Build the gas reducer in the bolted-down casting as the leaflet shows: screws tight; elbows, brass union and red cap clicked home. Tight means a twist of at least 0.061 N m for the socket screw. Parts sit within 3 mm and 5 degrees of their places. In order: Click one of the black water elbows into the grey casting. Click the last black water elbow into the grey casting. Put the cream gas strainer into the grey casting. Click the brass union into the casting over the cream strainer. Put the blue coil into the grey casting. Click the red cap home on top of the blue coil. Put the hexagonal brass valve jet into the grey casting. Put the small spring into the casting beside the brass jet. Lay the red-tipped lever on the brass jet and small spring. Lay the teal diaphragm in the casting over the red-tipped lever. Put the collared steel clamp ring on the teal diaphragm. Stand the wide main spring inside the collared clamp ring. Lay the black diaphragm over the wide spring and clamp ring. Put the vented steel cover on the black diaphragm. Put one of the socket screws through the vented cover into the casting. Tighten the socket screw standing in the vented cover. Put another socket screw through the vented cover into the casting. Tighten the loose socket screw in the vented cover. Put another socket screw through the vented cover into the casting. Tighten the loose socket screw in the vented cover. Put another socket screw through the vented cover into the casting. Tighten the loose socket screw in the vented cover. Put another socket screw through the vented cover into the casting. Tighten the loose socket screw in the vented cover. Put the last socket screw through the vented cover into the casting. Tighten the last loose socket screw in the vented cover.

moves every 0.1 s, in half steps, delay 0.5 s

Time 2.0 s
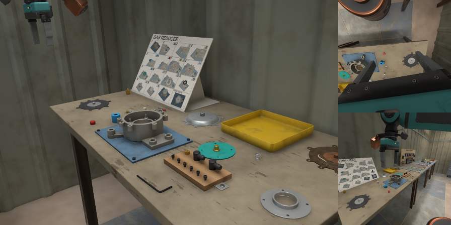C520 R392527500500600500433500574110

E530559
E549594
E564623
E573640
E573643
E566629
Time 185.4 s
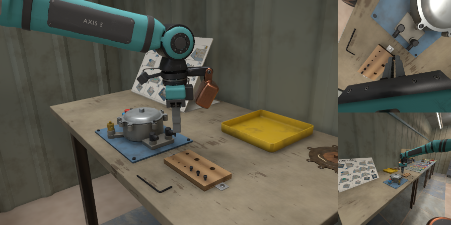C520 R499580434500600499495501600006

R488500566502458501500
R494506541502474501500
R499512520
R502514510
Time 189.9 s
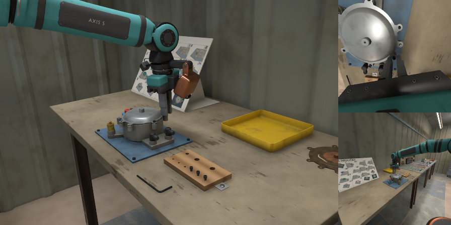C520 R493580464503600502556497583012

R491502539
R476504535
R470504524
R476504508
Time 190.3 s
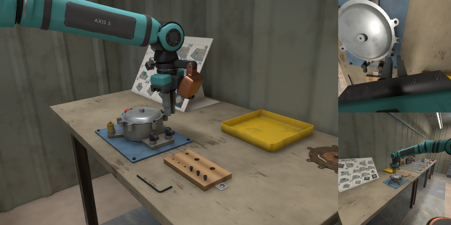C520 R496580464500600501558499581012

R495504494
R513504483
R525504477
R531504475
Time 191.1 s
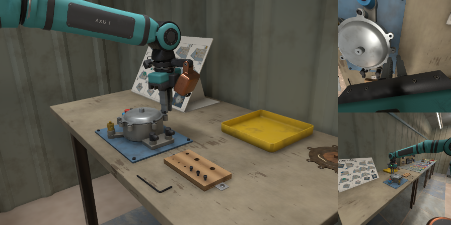C520 R493580470500600500558500581012

R472506520
R477504506
R495504494
R513502483
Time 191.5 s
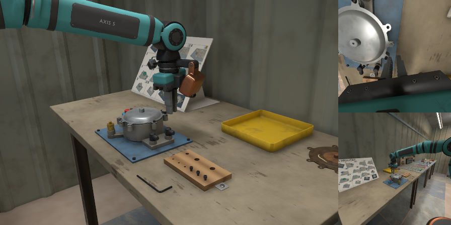C520 R497580468500600501558499581012

R525502477
R533502474
R527502483
R513502498
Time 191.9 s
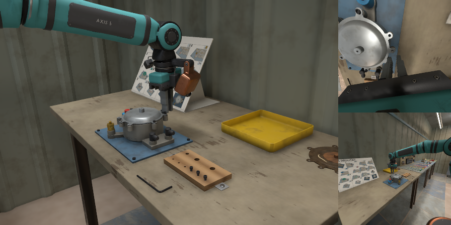C520 R493580470500600500558500581012

R493502515
R478504524
R472504520
R477504509
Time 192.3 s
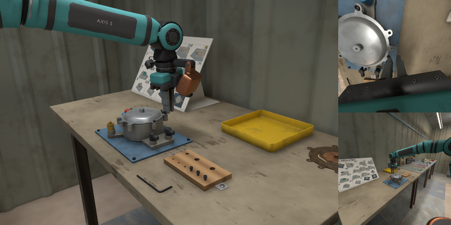C520 R495580469500600501558499581012

R495504494
R513504483
R525504477
R533504474
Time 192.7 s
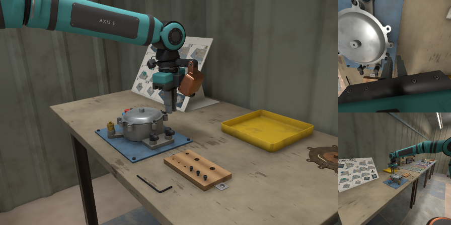C520 R496580469500600500558500581012

R528504477
hold
hold
hold
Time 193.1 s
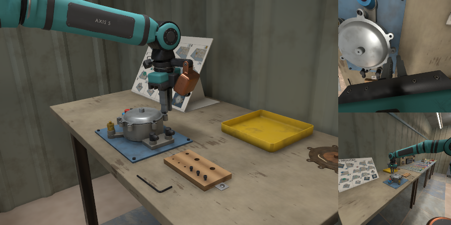C520 R493580470500600500558500581012

hold
hold
R502504506
R499502513
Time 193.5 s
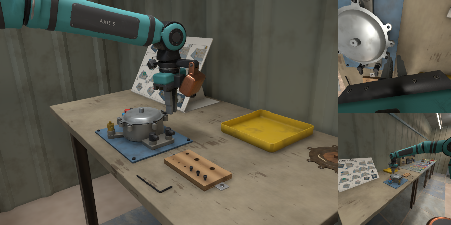C520 R497580467500600501558499581012

R488504524
R475504528
R472504520
R477502506
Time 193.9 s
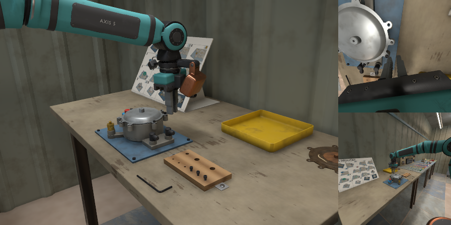C520 R497580467500600500558500581012

R494502492
R513502483
R525504477
R533504474
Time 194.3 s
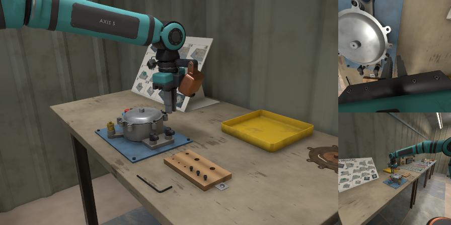C520 R496580469500600500558500581012

R527502483
R514502499
R493502515
R476504525
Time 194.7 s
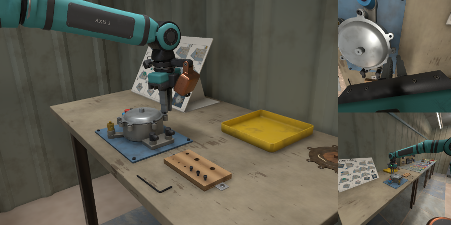C520 R493580470500600500558500581012

R472506520
R477504506
R495504494
R513502483
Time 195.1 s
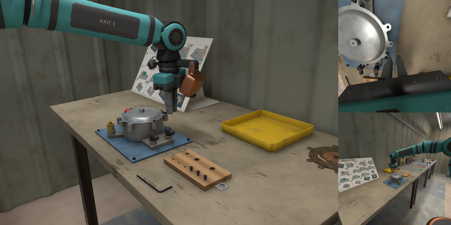C520 R497580467500600501558499581012

R525502477
R533502474
R527502483
R514502499
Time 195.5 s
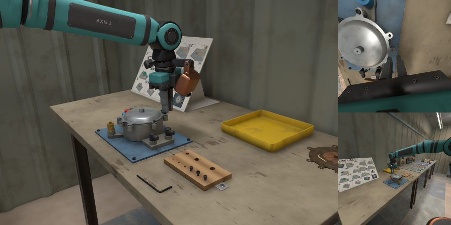C520 R493580470500600500558500581012

R493502515
R478502524
R472506520
R477504506
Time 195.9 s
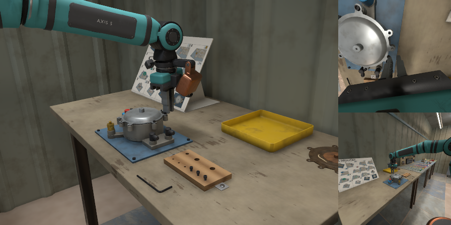C520 R495580469500600501558499581011

R495504494
R513504483
R525504477
R531504475
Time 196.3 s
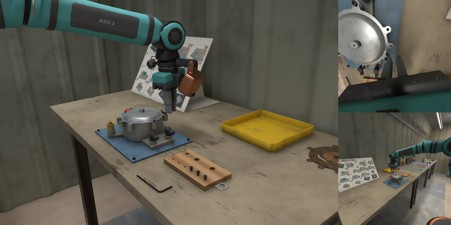C520 R496580469500600500558500581012

R527504483
R514502499
R493502515
R478502524
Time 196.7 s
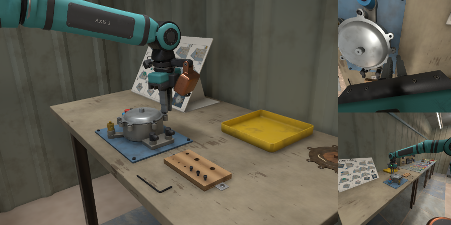C520 R493580470500600500558500581012

R474504519
R477504506
R495504494
R513504483
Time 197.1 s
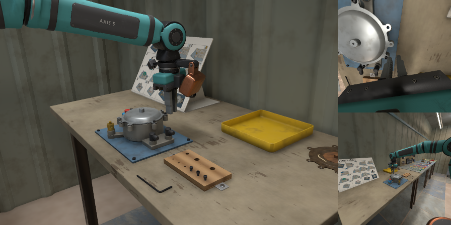C520 R497580468500600501558499581012

R525504477
R533504474
R532506482
R516504496
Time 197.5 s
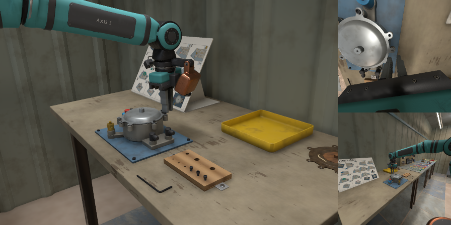C520 R493580470500600500558500581012

R495504514
R478504524
R472504520
R477504506
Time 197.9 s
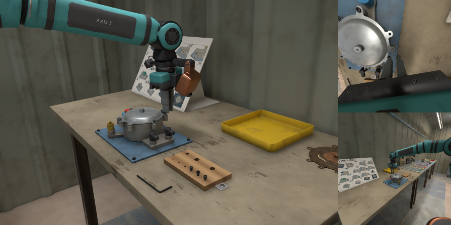C520 R495580469500600501558499581012

R496504491
R511504485
R513504483
hold
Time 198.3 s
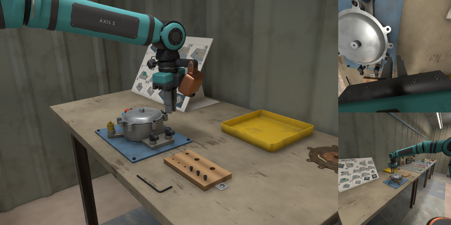C520 R496580468500600500559500581012

R511504487
hold
hold
hold
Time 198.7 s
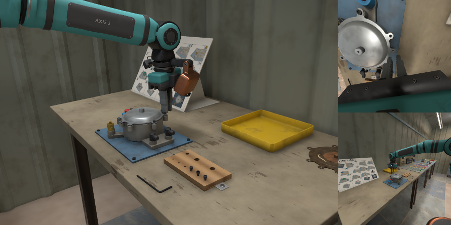C520 R493580470500600500558499581012

R518504487
R528504484497496500500
R528504477497484500500
R520504476497466500500
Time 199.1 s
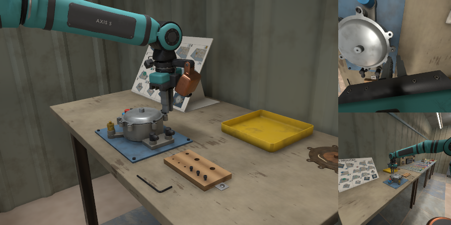C520 R494580470500600501558499581011

R504504478497444500500
R496502483497426499500
R493504490497416499500
R493504499500412500500
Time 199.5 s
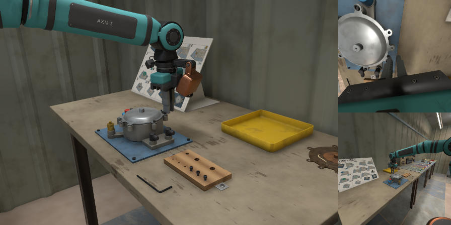C520 R495580469500600502559499581012

R491504505500414500500
R489502506500420500500
R486502504500436500500
R488502501500454500500
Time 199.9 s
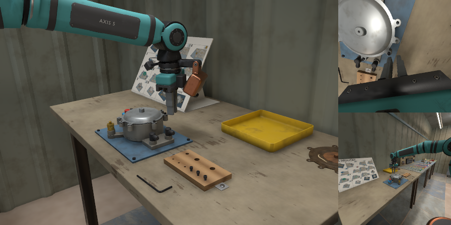C520 R497580465500600500538500593012

R492504501500474500500
R496504499500486500495
hold
R500504500
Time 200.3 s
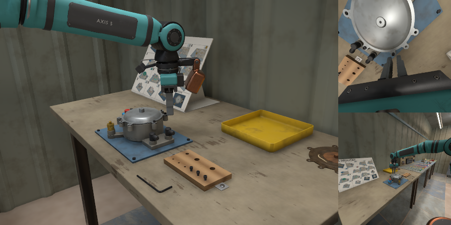C520 R495580465500600500492500600012

R500504500499500502497
hold
hold
R501504498500502500500
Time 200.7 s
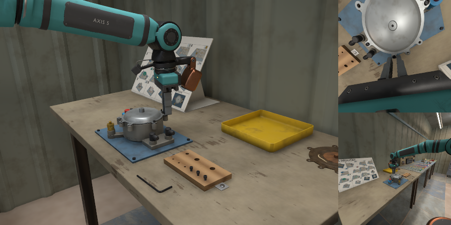C520 R493580465500600500472500596012

R501504498500512500500
R501504498500526500500
R501504496499544502500
R501504496500560502500
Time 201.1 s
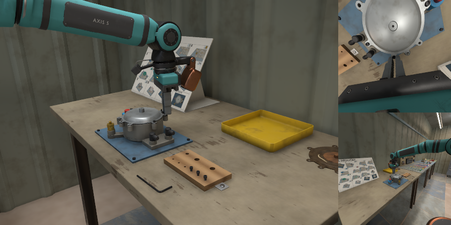C520 R493580466500600500471500596007

R501504496500572502500
R502504496500578502500
R502504496500582502497
R502504496500582500500
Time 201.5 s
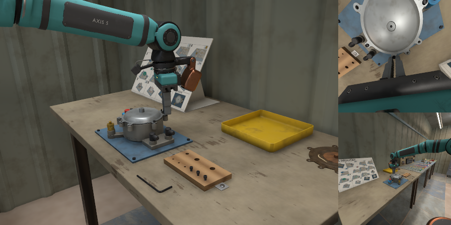C520 R493580465501600500478500598007

R501504496498576500500
R501504496498568501500
R501504497498548501500
hold
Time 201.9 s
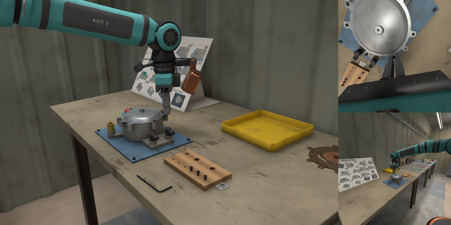C520 R493580465500600500514500599006

hold
hold
hold
hold
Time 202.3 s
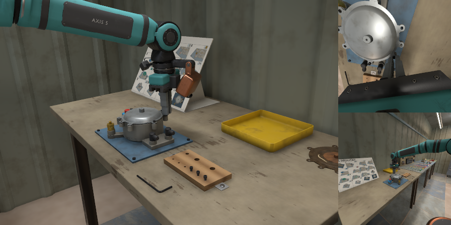C520 R493580464500600500551500586006

R503504500500500500510
R503504500500500500506
hold
hold
R502492496500498500500
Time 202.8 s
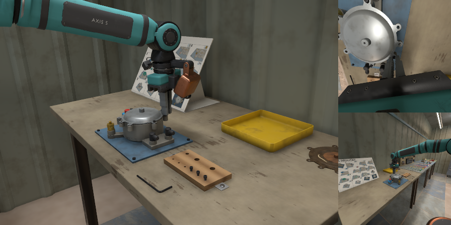C520 R493580464500600500558500582006

R504470488500494500500
R511456463500480500500
R518458429500460500500
R525478390501440502500
